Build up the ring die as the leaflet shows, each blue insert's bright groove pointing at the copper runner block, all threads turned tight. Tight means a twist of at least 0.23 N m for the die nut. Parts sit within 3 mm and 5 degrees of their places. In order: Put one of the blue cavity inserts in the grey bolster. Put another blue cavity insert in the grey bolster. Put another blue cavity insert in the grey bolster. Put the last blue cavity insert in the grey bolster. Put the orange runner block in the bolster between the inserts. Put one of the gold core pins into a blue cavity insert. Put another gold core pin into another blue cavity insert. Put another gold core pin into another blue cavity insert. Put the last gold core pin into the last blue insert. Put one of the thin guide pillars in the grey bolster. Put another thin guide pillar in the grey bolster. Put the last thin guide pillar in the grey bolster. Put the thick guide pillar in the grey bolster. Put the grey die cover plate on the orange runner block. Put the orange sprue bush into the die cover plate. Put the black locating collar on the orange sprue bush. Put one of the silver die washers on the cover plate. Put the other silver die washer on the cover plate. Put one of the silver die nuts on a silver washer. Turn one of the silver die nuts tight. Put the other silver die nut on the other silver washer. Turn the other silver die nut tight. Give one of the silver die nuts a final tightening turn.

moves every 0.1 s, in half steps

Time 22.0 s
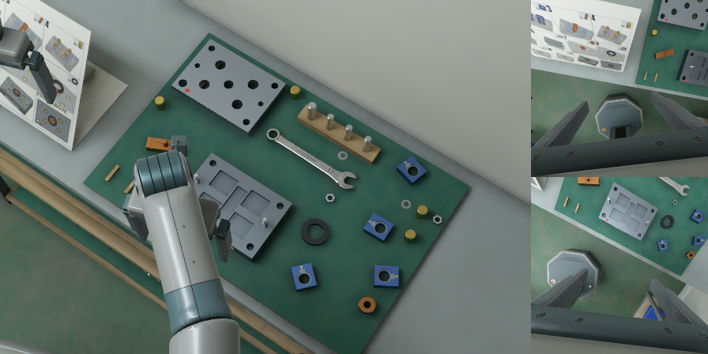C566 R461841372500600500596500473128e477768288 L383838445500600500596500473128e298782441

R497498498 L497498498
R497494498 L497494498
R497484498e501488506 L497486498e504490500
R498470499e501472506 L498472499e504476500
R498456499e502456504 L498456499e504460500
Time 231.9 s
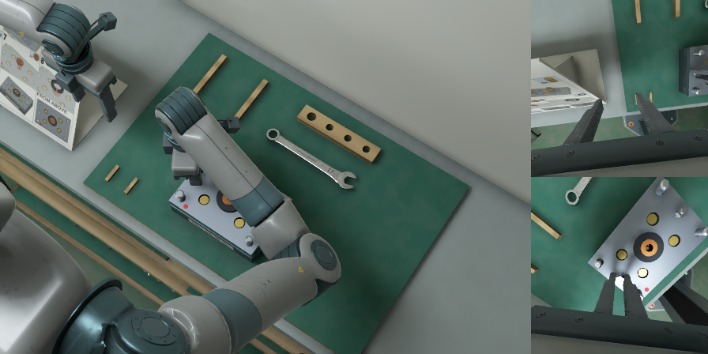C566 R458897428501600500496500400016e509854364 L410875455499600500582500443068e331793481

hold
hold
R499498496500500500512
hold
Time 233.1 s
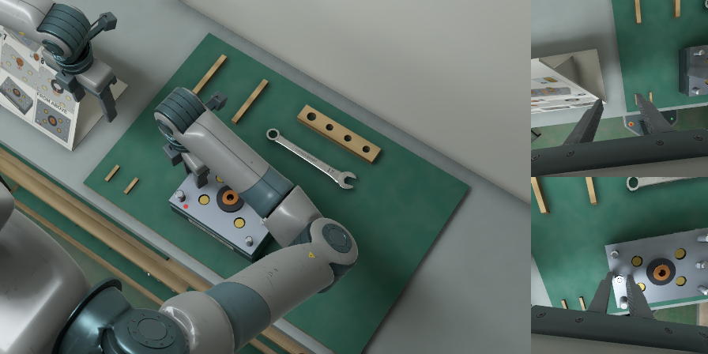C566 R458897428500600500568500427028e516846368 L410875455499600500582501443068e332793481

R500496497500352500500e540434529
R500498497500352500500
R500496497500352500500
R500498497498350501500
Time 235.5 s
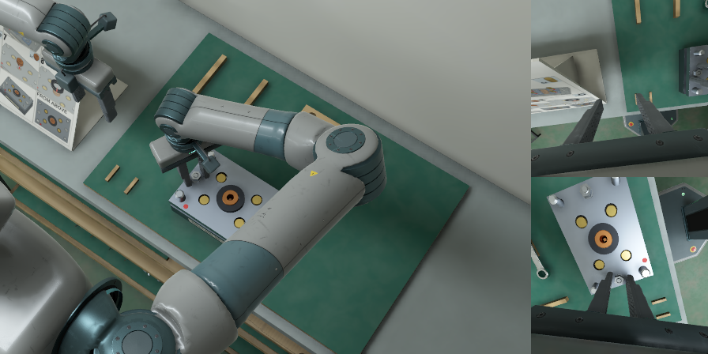C566 R458897427501600500411500454028e526799387 L410875455499600500582500443068e332793481

R500498497500500500480
hold
hold
hold
R500498497500502500500
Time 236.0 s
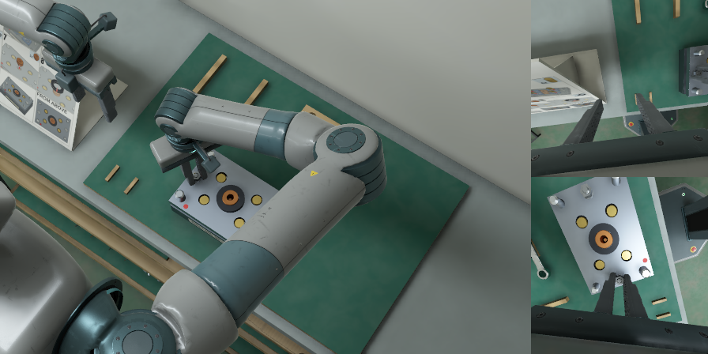C566 R458897427501600500411501454016e526799387 L410875455499600500582500443068e331793481

R500498497500534500500
R497498497500582500500
R497498497500622500500
R497498497500640500500
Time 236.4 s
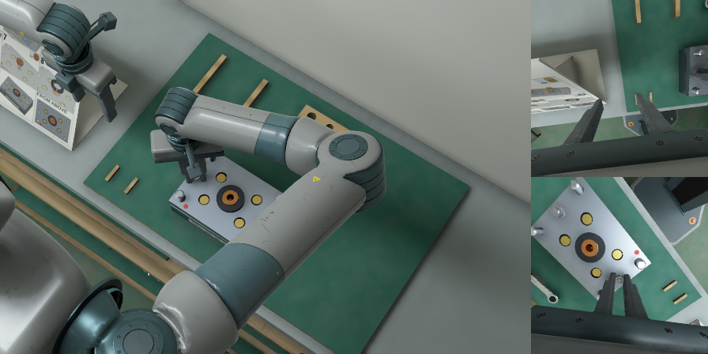C566 R458897427500600500400500500016e527803386 L410875455499600500582500443068e331793481

R499498498500646500500
R499498498500648500500
R499498498500650500500
R499498498500650500500e500544482
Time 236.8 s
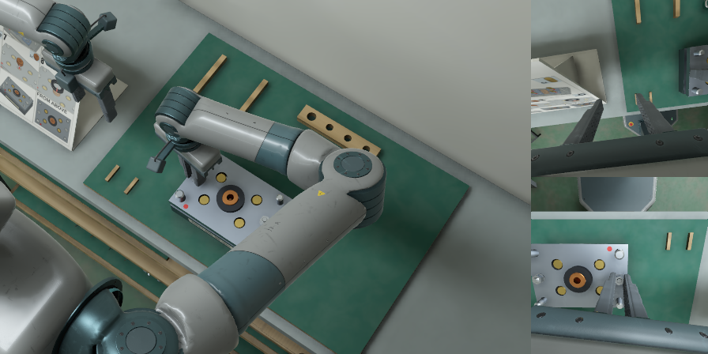C566 R458897427500600499427500568016e527811383 L410875455499600500582500443068e331793481

R499498498500650500500
R499498498500648500500
R500498497500648500500
R500498497500648500500
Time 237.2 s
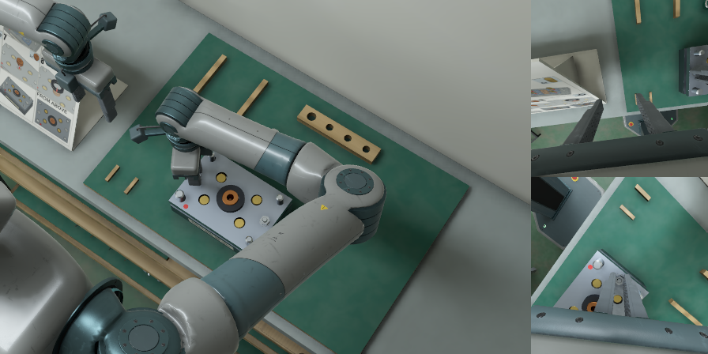C566 R458897428499600500516500599016e527818379 L410875455499600500582500443068e331793481

R500498497499650498500
R500498497499650498500
R500498497499650498500e486548480
R500498497500648500500
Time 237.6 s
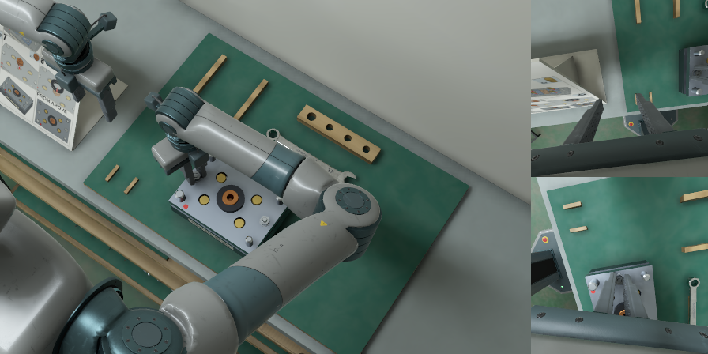C566 R458897428500600500580500560016e525828375 L410875455499600500582500443068e331793481

R502498496500648500500
R502498496500648500500
R502498496500650500500
R501498494500650500500
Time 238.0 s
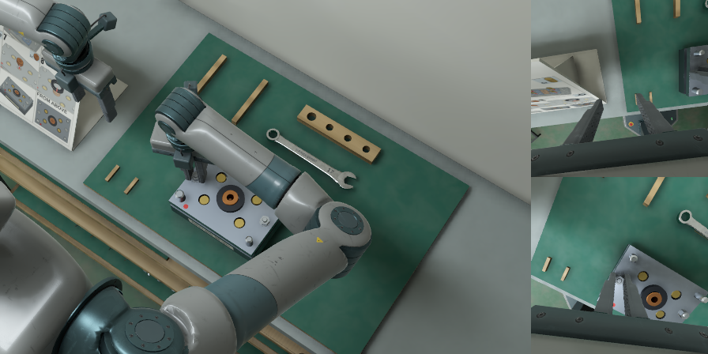C566 R458897428500600501594500467016e522837371 L410875455499600500582500443068e331793481

R501498494500650500500e465558477
R499498496500648500500
R499498496500648500500
R499498496500646500500
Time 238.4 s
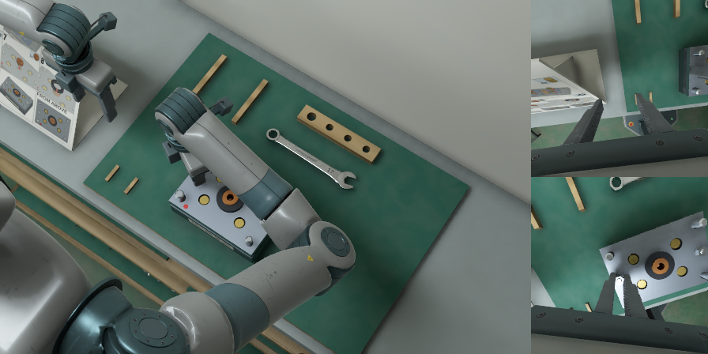C566 R458897428501600501535500406016e515847367 L410875455499600500582500443068e331793481

R499498496500614500500e462544482
R499498496500568500500
hold
hold
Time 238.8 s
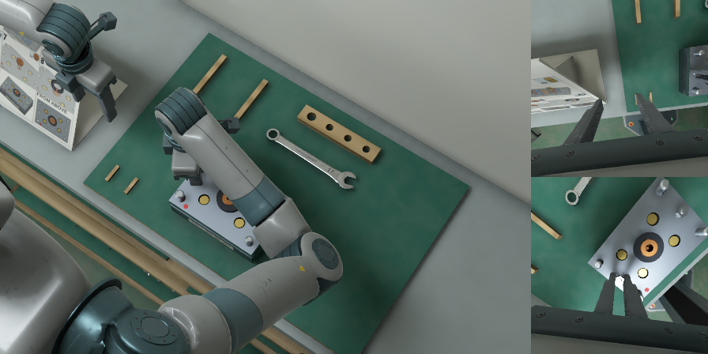C566 R458897428501600500496500400016e510853364 L410875455499600500582500443068e332793481

hold
hold
R499498496500498500512
hold
hold
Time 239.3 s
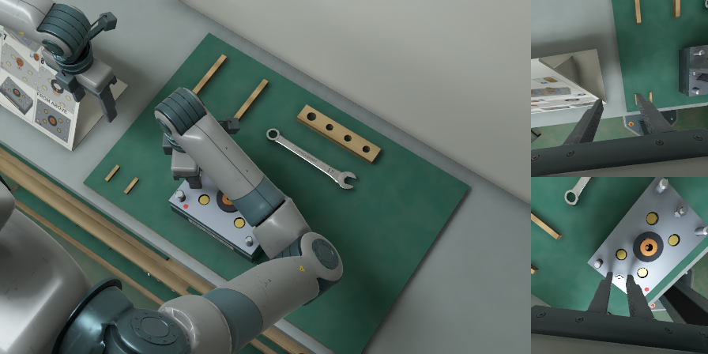C566 R458897427501600500495500400028e510853364 L410875455499600500582500443068e332793481

hold
R502498499500486500500
R500498500500442500500
R500498500500398500500
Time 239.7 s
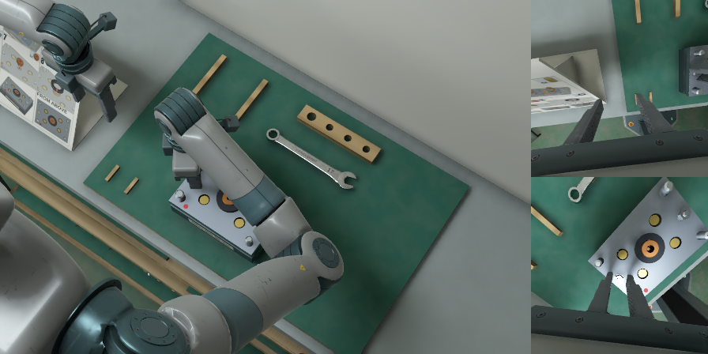C566 R458897428501600500506500400028e511852365 L410875455499600500582500443068e332793481

R500498497500366500500
R500498497498356501500e546436527
R500498497498352501500
R499498498498352501500
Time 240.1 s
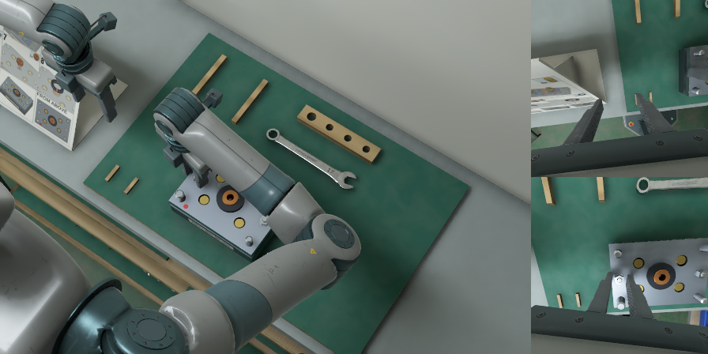C566 R458898428501600500569500427028e518842369 L410875455499600500582500443068e332793481

R499498498500352503500
R499498498500352503500
R500498497498352501500e526440525
R500498497500350500500
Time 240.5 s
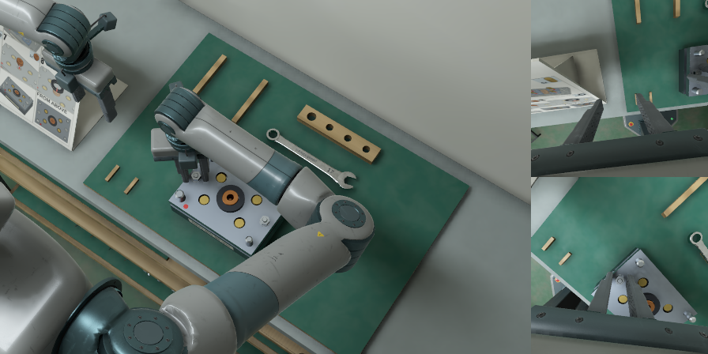C566 R458898428500600500599500516028e523832373 L410875455499600500582500443068e332793481

R500498497500350500500
R499498496501352502500
R502496496501352502500
R501496494500352500500
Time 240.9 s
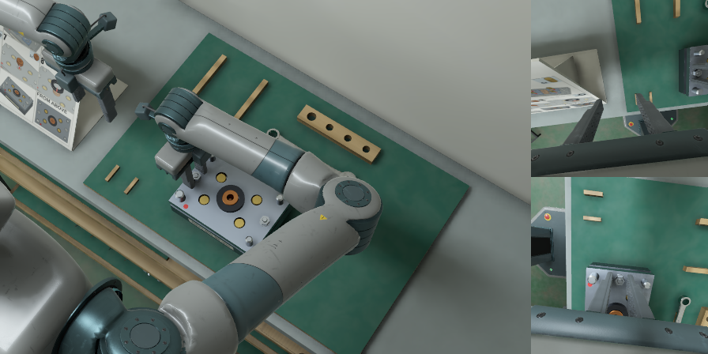C566 R458898428500600500551500586028e526823377 L410875455499600500582500443068e331793481

R502498496500350500500e507444525
R499498496498350501500
R500498497498352501500
R500498497500352500500
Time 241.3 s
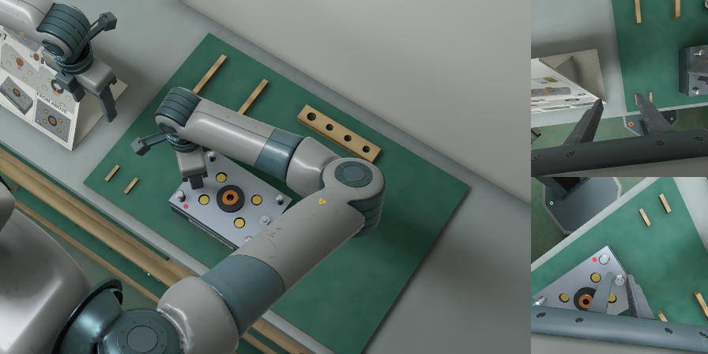C566 R458898427500600499467501594028e527814381 L410875455499600500582500443068e331793481

R500498497501352502500
R502498496501350502500
R503496497501350502500
R503498497500352500500
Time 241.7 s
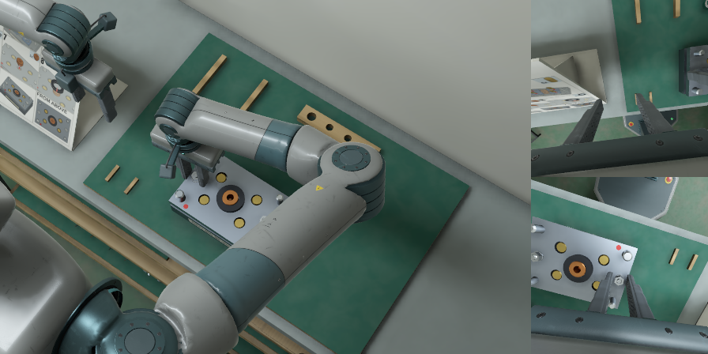C566 R458898427500600500406500535028e527807384 L410875455499600500582501443068e331793481

R500498497500352500500
R502498499500366500500e492458519
R500498497498408501500
hold
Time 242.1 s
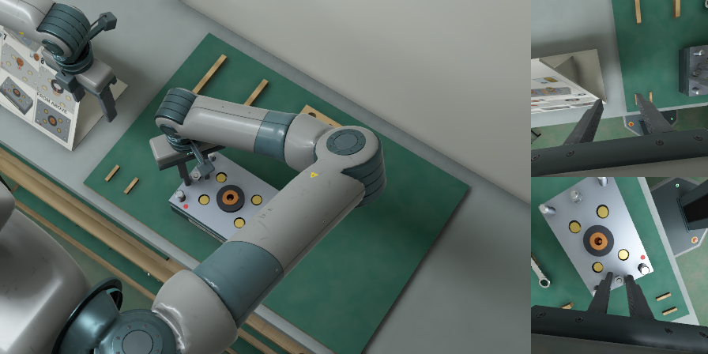C566 R458898427500600500408500460028e526800387 L410875455499600500582500443068e332793481

hold
hold
hold
R500498497500500500480
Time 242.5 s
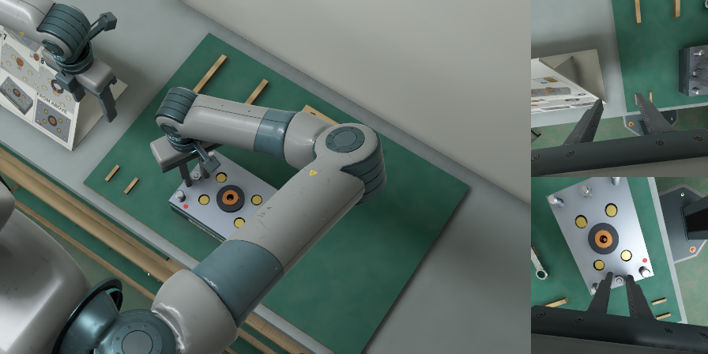C566 R458898427500600499411500454028e526799388 L410875455499600500582501443068e332793481

hold
hold
hold
R500498497500502500500
R500498497500534500500
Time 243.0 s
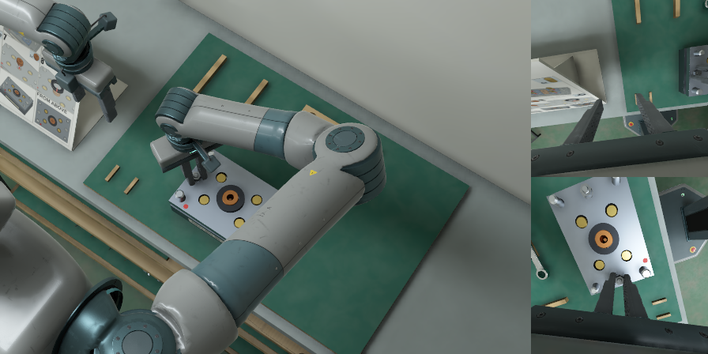C566 R458898427500600499411500454016e526799388 L410875455499600500582500443068e331793481

R499498496500582500500
R497498497502622499500
R497498497502640499500
R497498497502646499500
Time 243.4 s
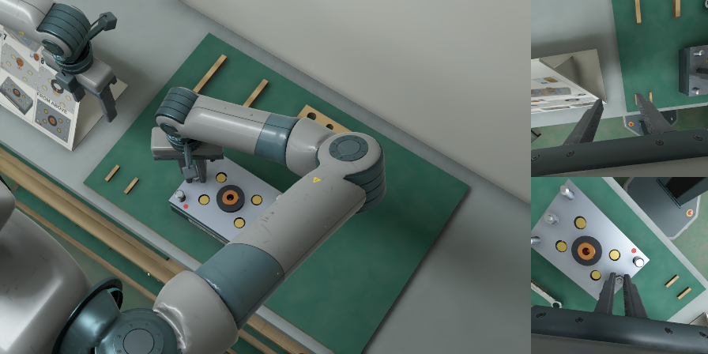C566 R458898427500600499401500510016e527804385 L410875455499600500582500443068e331793481

R499498498502648499500
R499498498502650499500e502540483
R499498498500650500500
R499498498500650500500
